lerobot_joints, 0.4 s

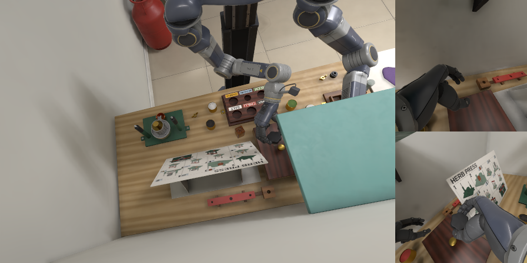R joints -89 29 37 99 -67 -88 109, 442 72 194, 61 35 -71, 49 -87 -1, 42, tips 15 18 124, 24 74 125, 6 76 125, -10 42 56, -22 42 51. L joints 61 51 -83 86 66 -43 38, 577 175 116, 6 -65 -76, -99 -14 4, 45, tips 15 -17 125, 24 -77 125, 6 -77 125, -10 -40 66, -21 -39 59. Torso joints 609. Base. Camera 664 -110 999, -32 -13 -94, 5 99 -16
{"right_j1.pos": -89.0, "right_j2.pos": 28.6, "right_j3.pos": 36.5, "right_j4.pos": 99.2, "right_j5.pos": -66.6, "right_j6.pos": -88.4, "right_j7.pos": 108.8, "right_grip.pos": 44, "right_thumb_x.pos": 15.0, "right_thumb_y.pos": 17.8, "right_thumb_z.pos": 124.1, "right_index_x.pos": 23.7, "right_index_y.pos": 74.0, "right_index_z.pos": 125.1, "right_middle_x.pos": 6.1, "right_middle_y.pos": 75.6, "right_middle_z.pos": 124.8, "right_ring_x.pos": -9.9, "right_ring_y.pos": 42.1, "right_ring_z.pos": 56.1, "right_little_x.pos": -21.9, "right_little_y.pos": 41.6, "right_little_z.pos": 50.7, "left_j1.pos": 61.4, "left_j2.pos": 51.3, "left_j3.pos": -82.8, "left_j4.pos": 85.9, "left_j5.pos": 65.5, "left_j6.pos": -43.5, "left_j7.pos": 37.7, "left_grip.pos": 47, "left_thumb_x.pos": 14.9, "left_thumb_y.pos": -16.7, "left_thumb_z.pos": 124.7, "left_index_x.pos": 23.7, "left_index_y.pos": -76.9, "left_index_z.pos": 125.5, "left_middle_x.pos": 6.1, "left_middle_y.pos": -77.1, "left_middle_z.pos": 125.3, "left_ring_x.pos": -10.2, "left_ring_y.pos": -40.5, "left_ring_z.pos": 66.2, "left_little_x.pos": -21.4, "left_little_y.pos": -38.6, "left_little_z.pos": 59.2, "t1.pos": 609.3, "forward.pos": 0.0, "left.pos": 0.0, "turn_left.pos": 0.0}

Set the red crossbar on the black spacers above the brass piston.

{"right_j1.pos": -80.9, "right_j2.pos": 23.3, "right_j3.pos": 42.1, "right_j4.pos": 123.7, "right_j5.pos": -43.3, "right_j6.pos": -86.3, "right_j7.pos": 74.7, "right_grip.pos": 29, "right_thumb_x.pos": 16.5, "right_thumb_y.pos": 38.7, "right_thumb_z.pos": 119.3, "right_index_x.pos": 22.6, "right_index_y.pos": 64.2, "right_index_z.pos": 123.3, "right_middle_x.pos": 6.0, "right_middle_y.pos": 65.5, "right_middle_z.pos": 122.0, "right_ring_x.pos": -10.4, "right_ring_y.pos": 41.6, "right_ring_z.pos": 56.7, "right_little_x.pos": -21.4, "right_little_y.pos": 41.6, "right_little_z.pos": 50.9, "left_j1.pos": 43.4, "left_j2.pos": 53.3, "left_j3.pos": -78.9, "left_j4.pos": 74.8, "left_j5.pos": 62.3, "left_j6.pos": -39.8, "left_j7.pos": 45.6, "left_grip.pos": 48, "left_thumb_x.pos": 14.8, "left_thumb_y.pos": -16.7, "left_thumb_z.pos": 124.8, "left_index_x.pos": 23.8, "left_index_y.pos": -77.4, "left_index_z.pos": 125.5, "left_middle_x.pos": 6.1, "left_middle_y.pos": -76.3, "left_middle_z.pos": 125.3, "left_ring_x.pos": -10.2, "left_ring_y.pos": -40.4, "left_ring_z.pos": 66.2, "left_little_x.pos": -20.6, "left_little_y.pos": -38.8, "left_little_z.pos": 58.7, "t1.pos": 609.4, "forward.pos": 0.0, "left.pos": 0.1, "turn_left.pos": 0.0}
